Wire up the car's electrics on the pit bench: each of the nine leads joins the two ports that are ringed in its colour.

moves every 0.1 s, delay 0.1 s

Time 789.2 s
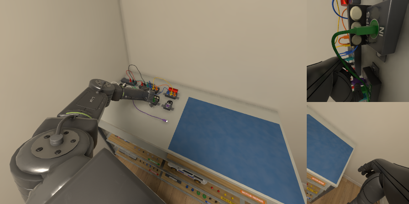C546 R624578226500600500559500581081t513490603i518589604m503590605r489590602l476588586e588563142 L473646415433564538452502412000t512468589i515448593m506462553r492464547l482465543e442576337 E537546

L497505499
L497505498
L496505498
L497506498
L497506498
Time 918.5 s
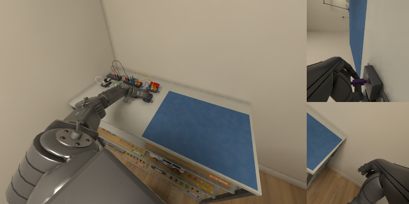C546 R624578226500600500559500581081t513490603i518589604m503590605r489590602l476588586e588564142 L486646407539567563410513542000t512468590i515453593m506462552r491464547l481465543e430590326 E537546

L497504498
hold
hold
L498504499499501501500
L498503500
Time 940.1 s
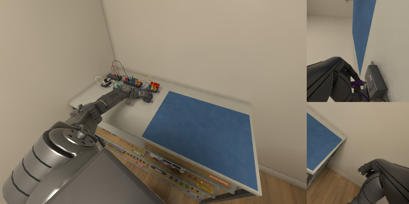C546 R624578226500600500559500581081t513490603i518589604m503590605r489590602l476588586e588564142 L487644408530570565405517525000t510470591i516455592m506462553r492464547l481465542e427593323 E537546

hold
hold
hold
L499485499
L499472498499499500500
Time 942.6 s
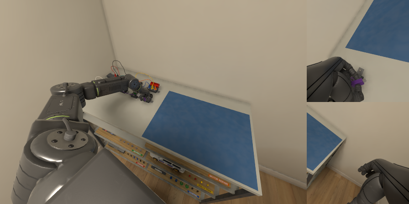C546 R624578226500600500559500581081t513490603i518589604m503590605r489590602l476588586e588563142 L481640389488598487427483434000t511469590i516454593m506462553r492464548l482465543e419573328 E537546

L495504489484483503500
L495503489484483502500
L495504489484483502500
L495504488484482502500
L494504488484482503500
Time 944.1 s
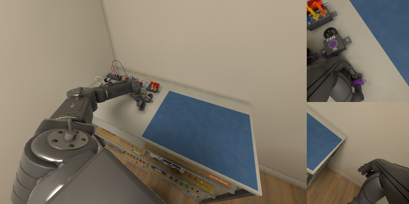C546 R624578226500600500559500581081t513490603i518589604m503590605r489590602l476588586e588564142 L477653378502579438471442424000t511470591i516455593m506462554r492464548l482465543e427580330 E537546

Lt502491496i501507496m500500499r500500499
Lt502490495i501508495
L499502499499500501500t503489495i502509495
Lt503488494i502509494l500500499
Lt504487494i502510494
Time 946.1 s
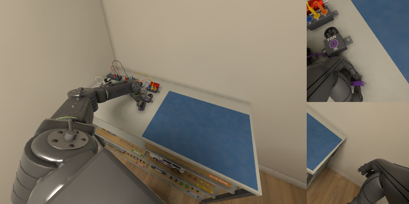C546 R624578226500600500559500581081t513490603i518589604m503590605r489590602l476588586e588563142 L477653378502579439471442424000t509470591i517457592m506462553r492464547l482465542e427580330 E537546

Lt500501500i500499500
Lt500502500i500498500
Li500497500
Lt501502499i500496500
Lt502507499i499487500m500501503r500501503l500501503
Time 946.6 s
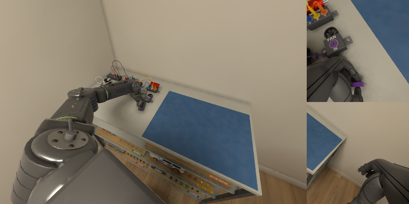C546 R624578226500600500559500581081t513490603i518589604m503590605r489590602l476588586e588563142 L477653378502579439471442424002t509473591i517456591m506462553r492464547l482465542e427580330 E537546

Lt504514499i498479500m500500505
Lt503513501i497475500m500500505r500502506l500502505
Lt503505500i497476500m500500505l500501503
L499503500i495478500m500500504r500500503
Lt501497500i494481501m500501504r500500502l501500501
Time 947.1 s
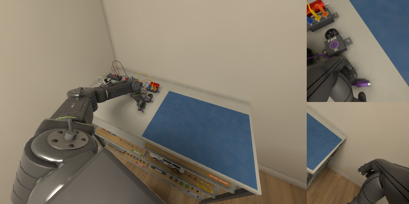C546 R624578226500600500559500581081t513490603i518589604m503590605r489590602l476588586e588564143 L477652379503580440471443423022t513485591i515439588m506463560r492466553l481467547e427580331 E537546

Lr500500502l501500501
L498507500i495485503l501500501
L498504499499500500500i495486503l500500501
L497497498502500498500i495486504l500500502
L496493497507500495500i495488503
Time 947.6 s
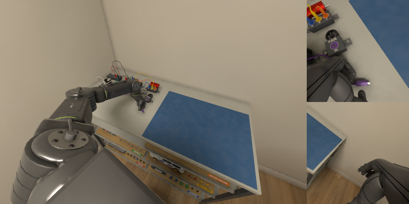C546 R624578226500600500559500581081t513490603i518589604m503590605r489590602l476588586e588564143 L477651378504581441470445422023t513483591i513433591m506464562r492466555l482467549e425579330 E537546

L495491495513499492500i496491502
L495490493517499490500i497498501
L495489490519499488500i500508500
L495489490520499488500i501512499
L495491490520499487500i501511498
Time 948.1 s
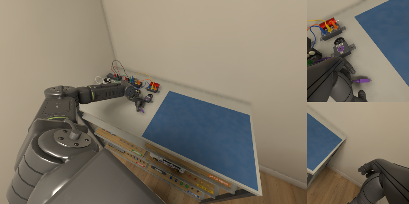C546 R624577226500600500559500581081t513490603i518589604m503590605r489590602l476588586e588564142 L475648376516591462465469411024t513484591i512431593m506464562r492466555l482467550e411572323 E537546

L495492492520499487500i501507499
L495492492520499487500
L497493492516499489500
L499495493510500493500
hold
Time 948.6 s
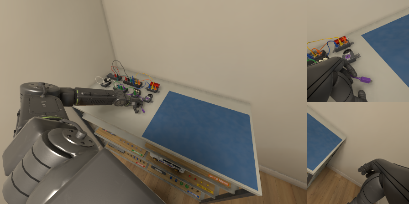C546 R624578226500600500559500581081t513490603i518589604m503590605r489590602l476588586e588563142 L474645374531594487464499407020t513483591i514438592m506464562r492466555l482467550e403565318 E537546

L500499498
hold
hold
hold
hold
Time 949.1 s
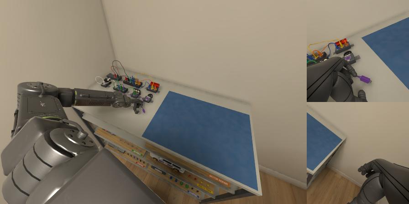C546 R624578226500600500559500581081t513490603i518589604m503590605r489590602l476588586e588563142 L475645373532594488464500407020t513483591i514438592m506464562r492466555l482467550e402565317 E537546

hold
hold
hold
hold
hold
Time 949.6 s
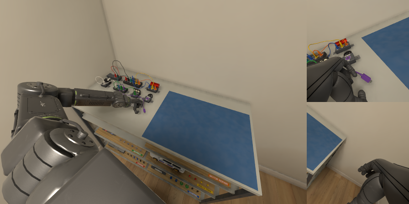C546 R624578226500600500559500581081t513490603i518589604m503590605r489590602l476588586e588563142 L475645373532594488464500407020t513483591i514438592m506464562r492466555l482467550e402565317 E537546

hold
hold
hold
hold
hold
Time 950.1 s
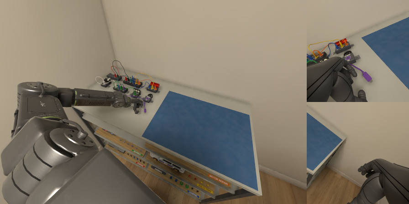C546 R624578226500600500559500581081t513490603i518589604m503590605r489590602l476588586e588563142 L475645373532594488464500407020t513483591i514438592m506464562r492466555l482467550e402565317 E537546

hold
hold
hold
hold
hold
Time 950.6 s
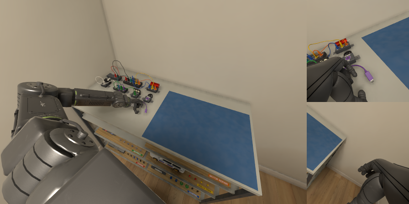C546 R624578226500600500559500581081t513490603i518589604m503590605r489590602l476588586e588563142 L475645373532594488464500407020t513483591i514438592m506464562r492466555l482467550e402565317 E537546

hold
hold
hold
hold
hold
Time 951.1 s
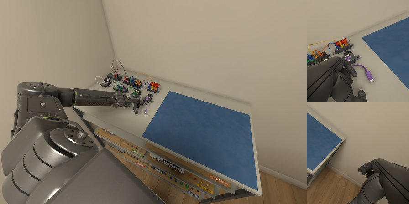C546 R624578226500600500559500581081t513490603i518589604m503590605r489590602l476588586e588563142 L475645373532594488464500407020t513483591i514438592m506464562r492466555l482467550e402565317 E537546

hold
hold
L500499499500501500500
L501497500499508500500
L503494501498515499500
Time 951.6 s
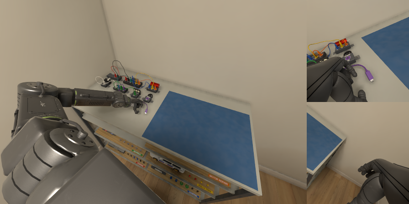C546 R624578226500600500559500581081t513490603i518589604m503590605r489590602l476588586e588563142 L475645373531594486462499408020t513483591i514438592m506464562r492466555l482467550e403565318 E537546

L505491502497521498500
L507490502497523498500
L508489502497524498500
L508489501497524497500
L508489501497524497500
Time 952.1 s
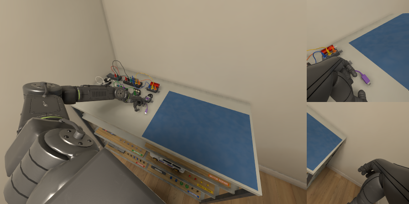C546 R624578226500600500559500581081t513490603i518589604m503590605r489590602l476588586e588563142 L477641374527592473435496424020t513483591i514438592m506464562r492466555l482467550e405567320 E537546

L507489500497524497500
L507490501497524498500
L507490501496524498500
L507491501496524498500
L507491501497524498500
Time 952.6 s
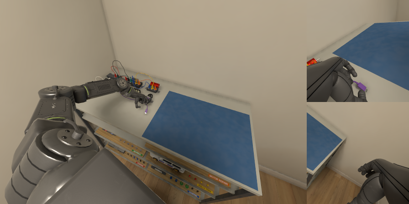C546 R624578226500600500559500581081t513490603i518589604m503590605r489590602l476588586e588563142 L480637374518590460413496452020t513483591i514438592m506464562r492466555l482467550e413574324 E537546

L506493501499523498500
L504496501501522499500e525507513
L502500501505522499500
L500503502508521499500
L498506502511521499500
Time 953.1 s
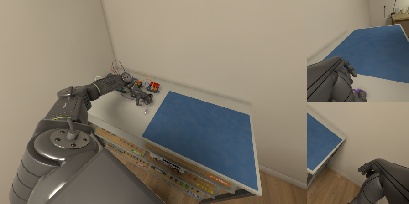C546 R624578226500600500559500581081t513490603i518589604m503590605r489590602l476588586e588563142 L481636375506591459401499483020t513483591i514438592m506464562r492466555l482467550e423578329 E537546

L498507502512520498500
L497509502513520498500
L497509502512520498500
L496509502512520499500
L496509502512520499500e508497505
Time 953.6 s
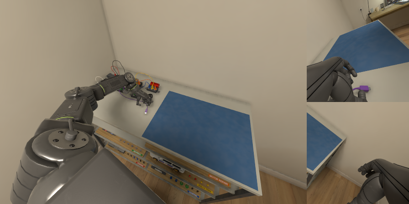C546 R624578226500600500559500581081t513490603i518589604m503590605r489590602l476588586e588564142 L480640377499597475401502513020t513483591i514438592m506464562r492466555l482467550e427580330 E537546

L497509502513520498500e506497504
L497508502512519498500e505497503
L497506501509514499500
L498503500
hold
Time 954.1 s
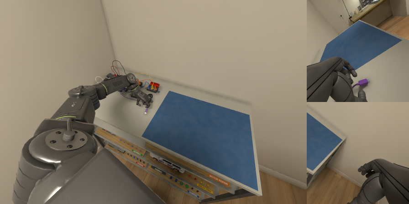C546 R624578225500600500559500581081t513490603i518589604m503590605r489590602l476588586e588564142 L479644378496599490407500536020t513483591i514438592m506464562r492466555l482467550e429579331 E537546

hold
hold
L507506499t501499500i501506500
L514512499500499500500
L518518498t500498500
L516519498500499500500t500496500
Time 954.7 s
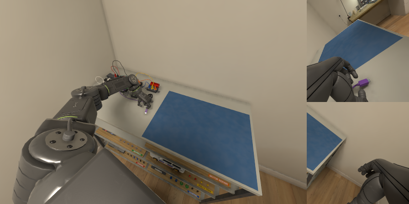C546 R624578226500600500559500581081t513490603i518589604m503590605r489590602l476588586e588563142 L483648378496599490407500536015t514482591i514444592m506464562r492466555l482467550e432581331 E537546

L510518498
L504515499t500500499i500501499
Lt500498498i500504498m500500499r500500499l500500499
L499504499t500500499i500501500m499500500r500500501l500500499
Lt500496499i500503499m500500499r500500499
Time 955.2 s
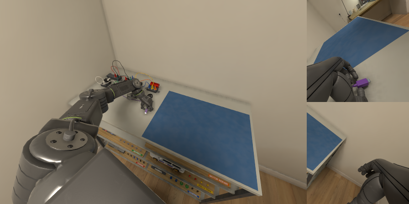C546 R624578225500600500559500581081t513490603i518589604m503590605r489590602l476588586e588564142 L485653378496599490406500535011t514479590i515446591m505464562r492466555l482467550e436584331 E537546

Lt500499501i499498501m500500501r500500501l500500501
Ll500500501
hold
Lt501496500i501505500
Lt501495500
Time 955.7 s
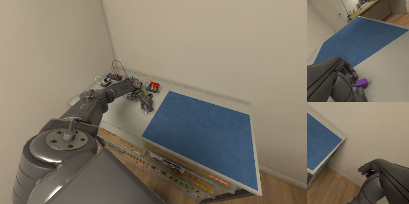C546 R624578225500600500559500581081t513490603i518589604m503590605r489590602l476588586e588564142 L485653378496599490406500535010t514477591i514445592m505464563r492466556l482467550e436584331 E537546

hold
Li500505500
Lt500503500i500501500
Lt500500498i500503498m500500499r500500499l501500499
Lt500497498i501503498m500500497r500500497l501500498
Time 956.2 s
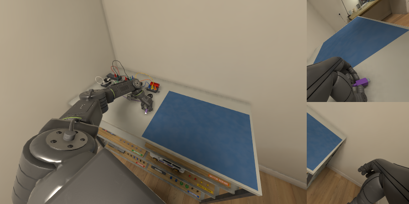C546 R624578225500600500559500581081t513490603i518589604m503590605r489590602l476588586e588564142 L485653378496599490406500535005t515475590i515451592m506464563r492466556l482467550e436584331 E537546

Li501503498
Lt500496499i500504499m500500497l500500498
Li500504499m500500497r500500498l500500498
Lt501496499r500500498
Lt501495498i501505498m500500497r500500498l500500498
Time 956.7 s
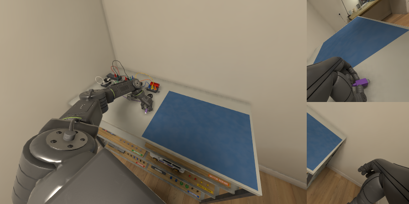C546 R624578225500600500559500581081t513490603i518589604m503590605r489590602l476588586e588564142 L485653378496599490406500535003t515474590i515452591m506464558r492466552l482467547e436584331 E537546

Lr500500498
Lm500500497r500500498l500499498
L499497500t500494498i501506498r500499498
L499485500t501490496i502509496m500499498l500499498
L499473501501499500500t501489495i502509495r500499498
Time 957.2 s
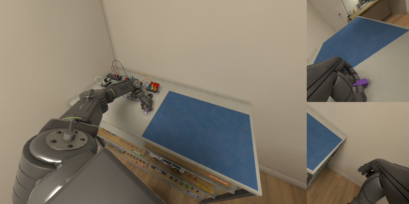C546 R624578225500600500559500581081t513490603i518589604m503590605r489590602l476588586e588563142 L485652378496599490406500535003t514474590i516452592m506463554r492466549l482466544e435583331 E537546

L499469503504494501500t501488495i501510494m500499499
L499473506507489502500l500499499
L499482509510485503500r499499499
L499488511512482504500
L499493512513481505500
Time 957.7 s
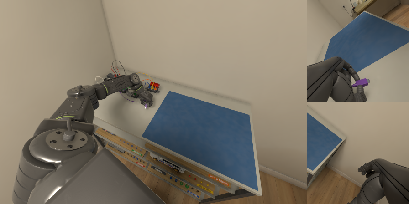C546 R624577226500600500559500581081t513490603i518589604m503590605r489590602l476588586e588564142 L485642382493600500402493520004t514473591i515452592m506462553r491465547l482465543e426577330 E537546

L499494513513480505500
L499494513514481504500
L499494513514481504500
L499495512514481504500
L499495512513481504500
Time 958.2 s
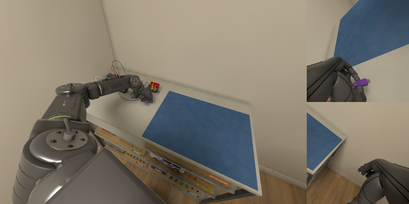C546 R624578226500600500559500581081t513490603i518589604m503590605r489590602l476588586e588563142 L484640388483597516402485489004t514473591i515452592m506462553r491464547l482465543e420574329 E537546

L500495512513481504500e498493501
L500495513513481505500
L500494513514481505500
L500495513514480505500
L500494514514480505500
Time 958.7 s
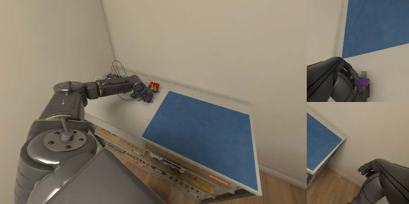C546 R624578226500600500559500581081t513490603i518589604m503590605r489590602l476588586e588564142 L484638394470591527410483460004t514473591i515452592m506462553r491464547l482465543e420572329 E537546

L500495514514480505500
L500495514514481505500
L499495514514481505500
L500495513514481505500
L499496513514480505500
